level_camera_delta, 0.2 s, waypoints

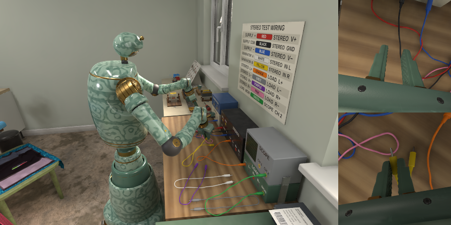R 194 645 1046, 27 91 30, 74 1 -67, 11. L 175 578 1371, 40 92 3, 6 1 -100, 23. Base. Camera 707, -3 41 91, 100 7 0

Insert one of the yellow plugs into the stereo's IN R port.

R510480520499519501489 L500501501501499501500 B500500500
